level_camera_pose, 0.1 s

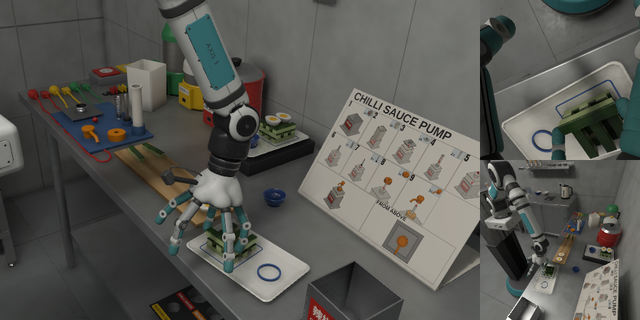R -42 599 745, -21 95 -22, 64 31 70, 136, tips 0 -77 148, 97 -32 140, 46 60 147, -46 59 147, -97 -32 141. Camera 672, 3 48 87, 100 -5 0
R490650436479595478564531570136t500500500i500500500m500500500r500500500l500500500

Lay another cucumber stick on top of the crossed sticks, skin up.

R490650436479595478564531570149t500491500i510497494m503508501r497508501l490497493
